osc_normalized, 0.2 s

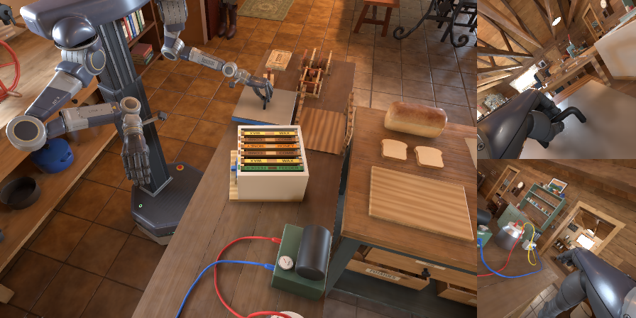R 410 -338 293, 44 -37 -82, 63 -52 57, 96, tips 15 -12 123, 21 106 124, 4 106 125, -13 107 122, -28 104 102. L 422 426 104, 49 10 -87, -82 -28 -50, 0, tips 16 -38 124, 23 -52 126, 4 -48 124, -13 -51 121, -27 -58 109. Base. Camera 1000 -665 1065, -37 54 -76, 83 56 -1

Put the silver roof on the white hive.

[-0.002, -0.002, 0.000, 0.000, 0.000, 0.000, -1.00, 0.000, 0.000, 0.000, 0.000, 0.000, 0.000, 0.000, 0.000, 0.000, 0.000, 0.000, 0.000, 0.000, 0.000, 0.000, -0.006, -0.002, 0.338, -0.003, -0.008, -0.001, 1.00, 0.000, 0.000, 0.000, -0.007, 0.018, -0.006, 0.000, 0.000, 0.000, 0.000, 0.000, 0.000, 0.000, 0.000, 0.000, 0.000, 0.000, 0.000]
